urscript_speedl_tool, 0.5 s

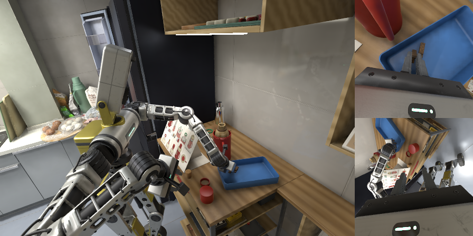R -59 463 442, 27 81 52, -37 59 -72, 42. L 217 769 800, 42 77 48, 75 0 -66, 12. Base. Camera 1630, -5 46 89, 99 12 0

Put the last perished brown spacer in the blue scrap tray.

speedl(in_tool([0.000, 0.000, 0.000, 0.00, 0.00, 0.00]), a=5) # right
rq_move(159) # right
speedl(in_tool([0.000, 0.000, 0.000, 0.00, 0.00, 0.00]), a=5) # left
rq_move(191) # left
set_base([0.000, 0.000, 0.000])
